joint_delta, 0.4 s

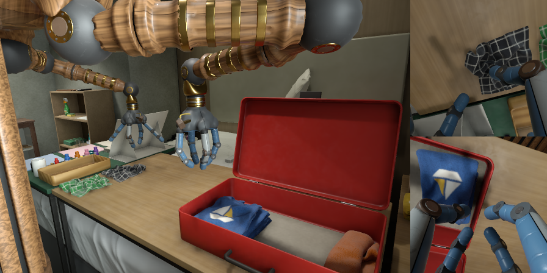R joints 64 90 -105 144 78 -81 19, 419 -231 229, 0 -1 -100, 47 88 -1, 40, tips 0 -32 178, 27 0 178, 0 27 178, -27 0 178. L joints 64 92 -111 107 85 -69 72, 621 391 162, 0 0 -100, -88 -48 0, 55, tips 0 37 179, 146 0 157, 0 -37 179, -146 0 157. Torso joints 396. Base. Camera -184 -768 502, 75 63 -23, 64 -77 -4

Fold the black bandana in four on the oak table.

R364463518476498468639489t500505499i496500499m500496499r504500499 L480487495467495506552499t500500500i500500500m500500500r500500500 T501 B500500500
